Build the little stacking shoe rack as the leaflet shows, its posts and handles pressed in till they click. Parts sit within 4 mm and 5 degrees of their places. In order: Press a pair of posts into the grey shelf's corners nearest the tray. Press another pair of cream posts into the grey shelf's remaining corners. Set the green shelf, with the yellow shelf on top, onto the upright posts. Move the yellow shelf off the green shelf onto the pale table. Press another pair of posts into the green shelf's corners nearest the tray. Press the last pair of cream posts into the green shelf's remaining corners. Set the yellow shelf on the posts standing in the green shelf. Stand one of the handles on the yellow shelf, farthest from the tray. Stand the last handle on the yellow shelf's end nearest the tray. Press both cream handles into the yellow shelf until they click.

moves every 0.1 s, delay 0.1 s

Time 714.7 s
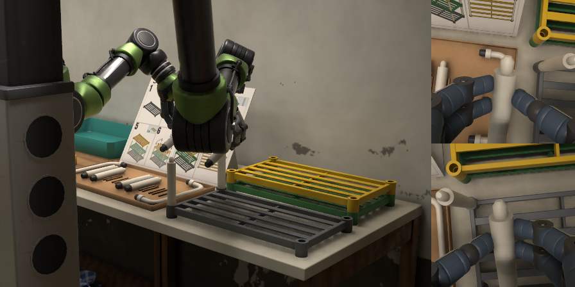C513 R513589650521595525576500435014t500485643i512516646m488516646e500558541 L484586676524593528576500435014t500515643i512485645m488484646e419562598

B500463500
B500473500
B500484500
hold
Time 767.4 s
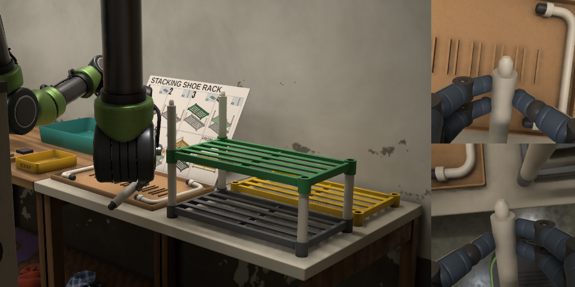C513 R454608630521595525575500434014t500486643i512517646m488517646e462564519 L451604684522595524576499435014t500515643i512484646m488484645e389562604

hold
R505494496502499499500 L506491496501501498500
R512488490505497498500 L514482491502502497500
R520481483507495497500 L523471484504502495500
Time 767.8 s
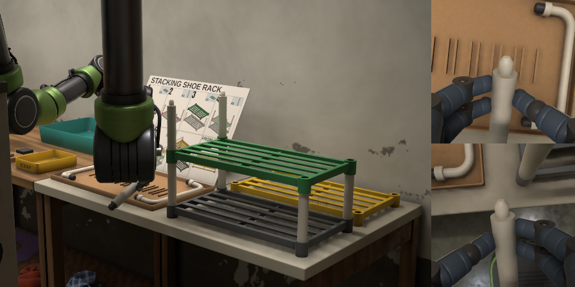C513 R454608630522594525575500434014t500486643i512517646m488517646e462564518 L451604684522594524576499435014t500515643i512484645m488484645e389562604

R525477479509494497500 L529464481505503494500
R530473477511493496500 L535458478506504492500
R533470476512492496500 L538454477507504491500
R535469476512492495500 L541453475507505490500
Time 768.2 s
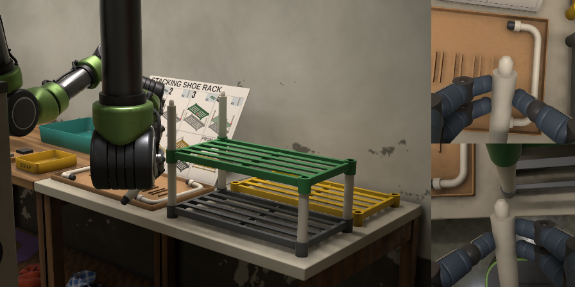C513 R463600623523590538580504440014t500486643i512517646m488517646e462564505 L462591677530591529573497432014t500515643i512484646m488484645e390562601

R536468477512492495500t500526486i500472486m500471485 L543453475507505490500
R537469478512493495500 L545455475508505489500
R538469479512493495500 L546458475508505489500
R539469480512493495500 L549462474508505488500
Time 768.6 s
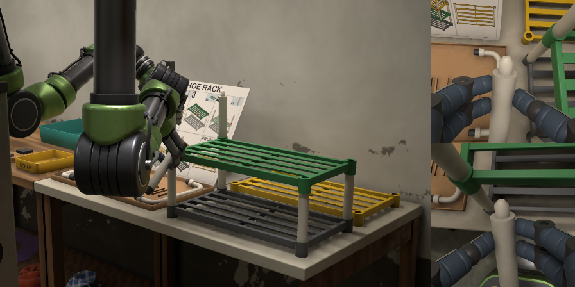C513 R474590617523583550585508448014t500486643i512517646m488517646e459563497 L475577670541585534569496428014t500515643i512484646m488484645e391562600

R539469482512494495500 L551465474509506487500
R541470485512494494500 L554470474510506487500
R542471488511495494500 L557476475510506486500
R543472491511495494500 L559484475510507486500t500472486i500527486m500528486
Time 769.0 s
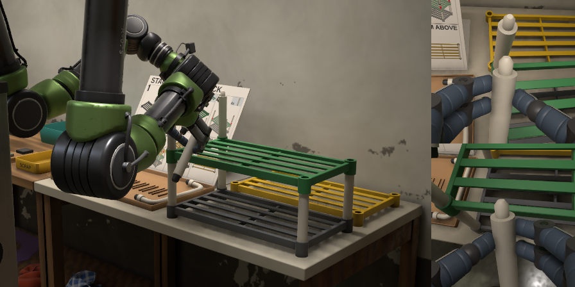C513 R488580611523574563589509456014t500486643i512517646m488517646e453562493 L493565662554574539564494423014t500515643i512484646m488484645e395562600

R544472494510496495500 L561490475510507485500
R545475493510497495500 L561495474511507485500
R546477491511498494500 L561498473511507485500
R546480486512498493500 L560500471510506486500
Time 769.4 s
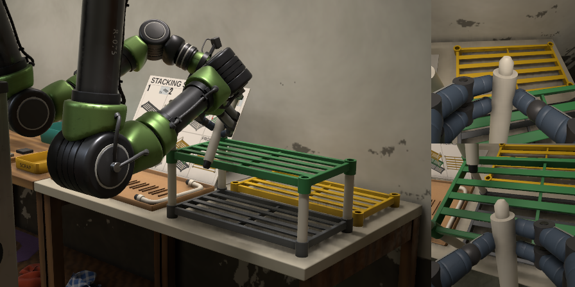C513 R505569608524563574592509463014t500486643i512517646m488517646e452563501 L517560652570557543556494417014t500516644i512485645m488485645e401561599

R545481481513499493500 L559500469510506486500
R543485475514499492500 L558500466510506487500
R541488471515500492500 L557501464509506487500
R539491467515500491500 L555500462509505488500
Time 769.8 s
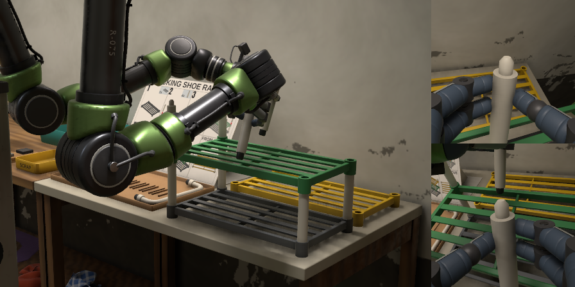C513 R518563603526550582594507466014t500486643i512517646m488517646e452563505 L535560643580542543550495413014t500516644i512485645m488485645e406559598

R537494464515500491500 L554500461508505488500
R536495461515500491500 L553500459508505489500
R534497460516500491500 L552500459508505489500
R531499463515501492500 L549501461508504490500
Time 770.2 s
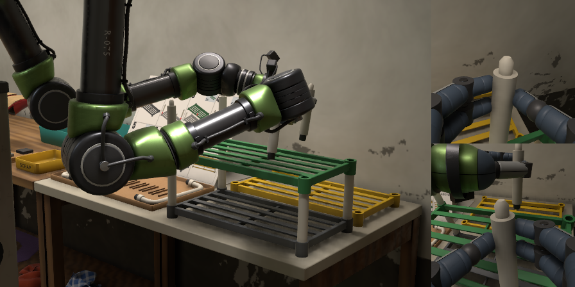C513 R533560589531529591594503467014t500486643i512517646m488517646e452563509 L557560628588524541543498410014t500516644i512485645m488485645e419555596

R527502467513501492500 L543502466507504491500
R520507475510500494500 L533507473505503493500
R513511483506500496500 L523512481503502495500
R507512491503500498500 L512513489
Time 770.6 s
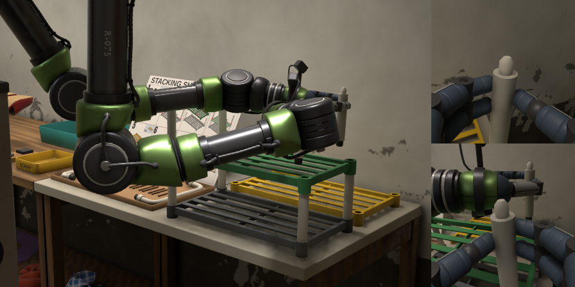C513 R542561579532514594594500467014t500486643i512517646m488517646e455564511 L570561617591513539540500408014t500516644i512485645m488485645e427551595

R502510496 L504511495501501499500
hold
R498502500 L498503500
hold
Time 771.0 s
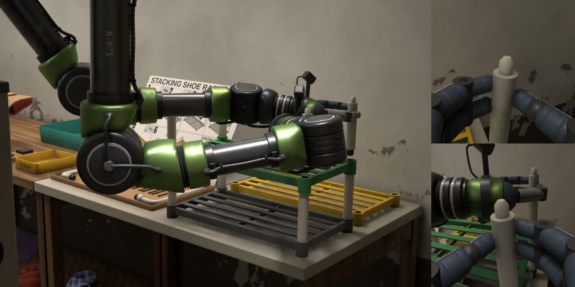C513 R544565577533511594595499467014t500486643i512517646m488517646e456564511 L574565615592511539539501408014t500516644i512485645m488485645e431549594

hold
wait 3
L498498500
R498498501 L497498500
Rt500526487i500471485
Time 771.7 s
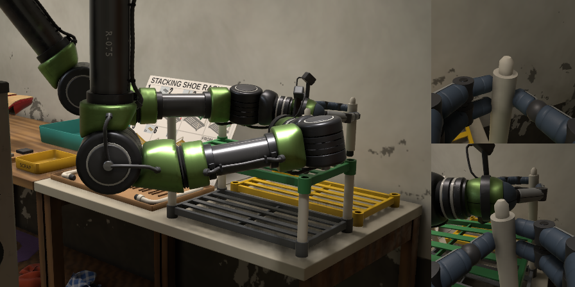C513 R544565577533511594594499467014t500486643i512517646m488517646e456564511 L573565615592511538538501408014t500516644i512485645m488485645e431548594

hold
hold
hold
R499501501501500500500 L499499500
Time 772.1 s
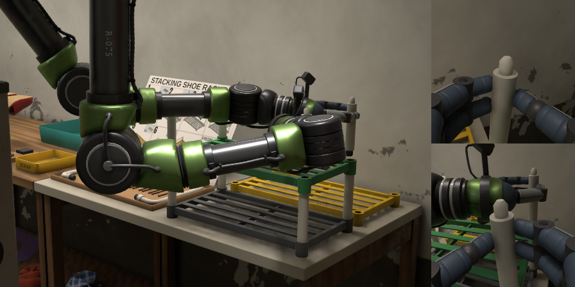C513 R544565577533511594594499467014t500485644i512516645m488516646e456564511 L573565615592511538538501408014t500516644i512485645m488485645e430549594

R499502501 L500500501
L501501501
R499501501 L501501501
R499502500 L500502500
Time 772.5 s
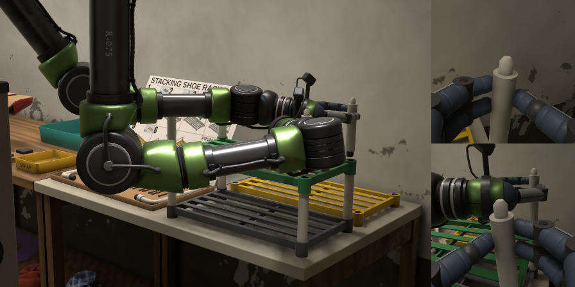C513 R544565578533510594594499467014t500485644i512516645m488516646e456564511 L574566615592511538538501408014t500516644i512485645m488485645e431548594

R499504500 L499503500
R498505500 L499505499
R498505500 L499505500
R498505500 L499504500
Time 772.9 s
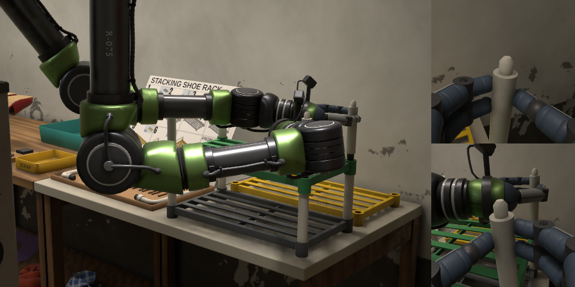C513 R544567578533510594594499467014t500485644i512516645m488516646e456564511 L574567615592511538538501408014t500516644i512485645m488485645e432548595

R499505500 L498504500
R499506500 L498505500
R499506500 L498506500
R498505500 L499506500t500472487i500527486m500528485
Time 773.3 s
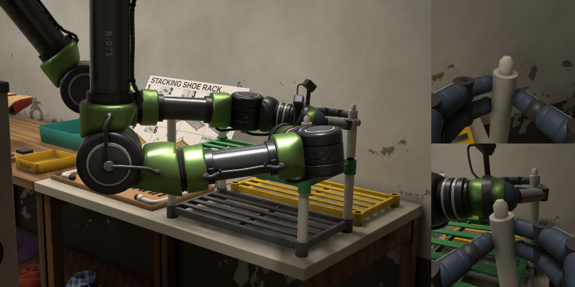C513 R544569578533510594594500467014t500485644i512516645m488516646e456564511 L574569615592511538538501408014t500516644i512485645m488485645e432548595

R498504500 L499506500
R498504500 L498506500
R499503500 L498506500
R499504500 L498509500t500471485i500526487m500526486
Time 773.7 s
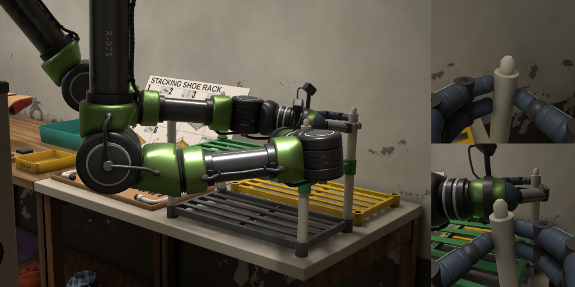C513 R544571578533510594594499467014t500485644i512516645m488516646e456564511 L574571615592510538538501408014t500517645i512485645m488486645e433547595

R499505500 L498511500
R499507500 L498513500
R500508500 L498515500
R500509501 L499517500
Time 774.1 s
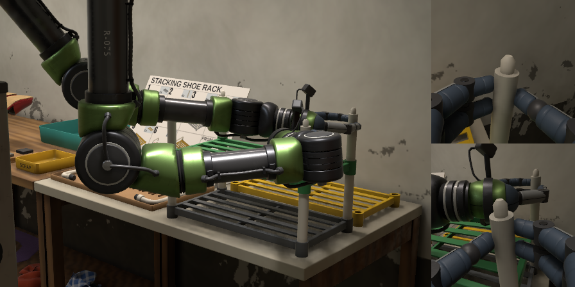C513 R544571578533509594594499467014t500485644i512516645m488516646e457564511 L574571615592509538538501408014t500517645i512486645m488486645e434546595

R500509501 L499519500t500468480i500524488m500524489
L498519500
R500509501t500530482i500474488m500474488
hold
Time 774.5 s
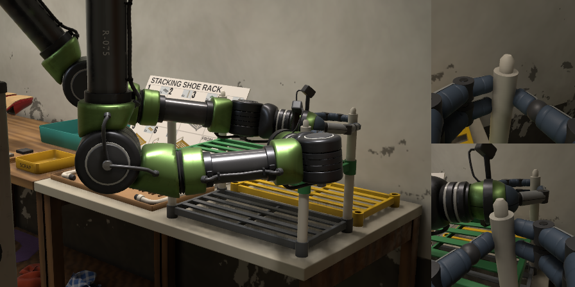C513 R544571578533509594594498467014t500485644i512516645m488516646e457564511 L574571615592508539539501408014t500516644i512485645m488485645e435546595

hold
R500506501t500517492i500485494m500485494 L498513500t500482492i500514495m500514495
R500504501499500502500t500501500i500498500m500498500 L498508500t500498500i500502500m500502500
R500501501t500498500i500501500m500501500 L498504500t500501500i500499500m500499500
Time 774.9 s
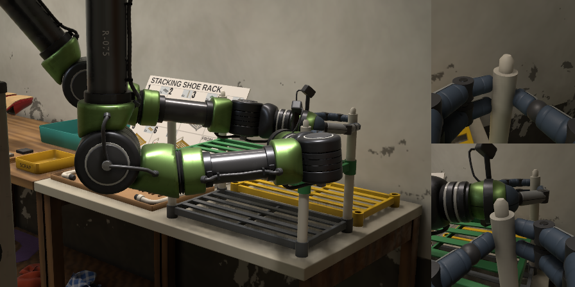C513 R543571578533509594594499467015t500485644i512517646m488517646e457564511 L574571615592509539539501408015t500516644i512484646m488484646e434546595

R500499501t500497500i500502500m500502500 L499500500t500503500i500498500m500498500
R499497501t500496500i500503499m500503499 L499494500t500503499i500497499m500497499
R498495499t500492501i500507500m500507500 L498492500t500508500i500493500m500493500
R496495496t500483501i500516500m500516500 L494493498t500517501i500483501m500482501
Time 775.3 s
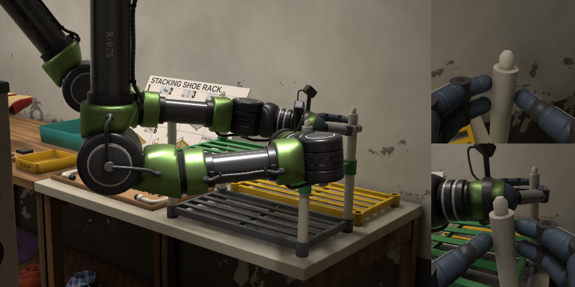C513 R544571578533510594594500467024t500480644i512521646m488521646e456564511 L574571615592511538539501408023t500521644i512480645m488481645e433547595

R495496493t500476502i500522501m500522501 L490495496t500524501i500476501m500476501
R494496487t500472501i500527500m500527500 L483495494t500528501i500472501m500472501
R494495484498500501500t500471500i500529500m500528500 L476495495499500500500t500529501i500471500m500471500
R497492493495501504500t500477500i500523500m500523500 L465495500496499503500t500522500i500477500m500477500
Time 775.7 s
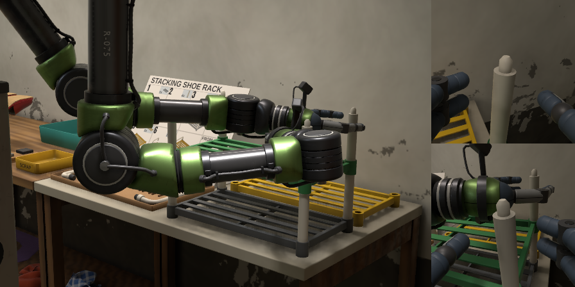C513 R543570575533510594594500467072t500455646i512544647m488544647e455564511 L571570614592511538538501408073t500546645i512456647m488456647e430549594

R502491508491501507500i500515500 L456494508494499506500t500514500
R508490526488501510500 L449494519491498509500
R512490538486502512500 L445495529488498512500
R514489542485502513500 L444496536486497513500
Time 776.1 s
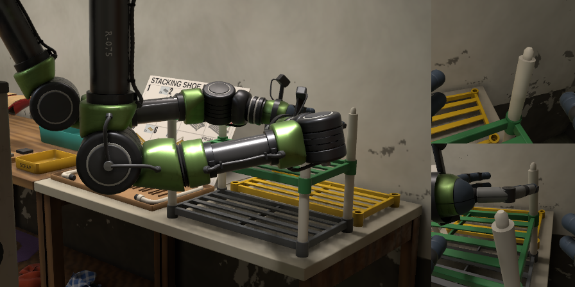C513 R544567578532523592594504466108t500437646i512562647m488562647e456564511 L556568617590521538540497408109t500564646i512438647m488438647e417556593

R513489541485502513500 L444497538485497514500
R510488535485502513500 L443498538485497515500
R507488531484502513500 L442498536485498515500
R504489528484502513500 L441499535485498515500
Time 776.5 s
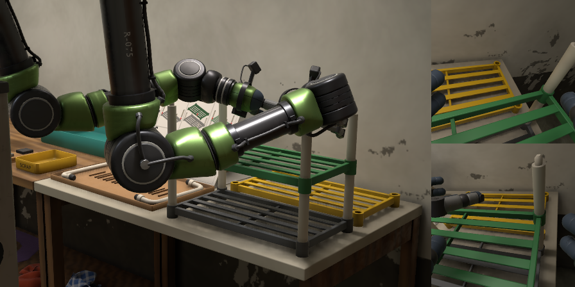C513 R549564592529544585592513462109t500436646i512563647m488562647e467564513 L538568630584542535543488411110t500564646i512438647m488438647e405560594

R502491528484502513500 L441500533484497515500
R500494531485502513500 L440502531484497515500
R499497535485502513500 L440503529484497515500
R499501540485502513500 L439504528484497515500
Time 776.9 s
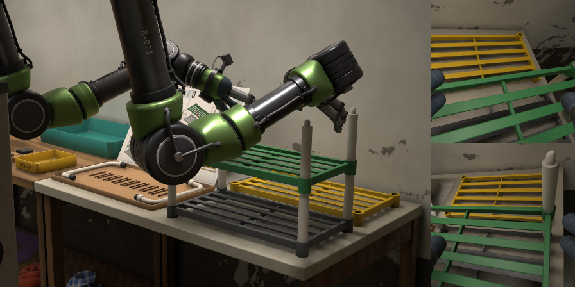C513 R550562602522563574588519457109t500436646i512563647m488562647e478562519 L518569641574562528549481415110t500564646i512438647m488438647e398562596

R498503542484502513500 L439504528485497515500
R498505545484502513500 L439504529485497515500
R497505546485502513500 L441503530485498515500
R497506546486502512500 L444502531485498515500
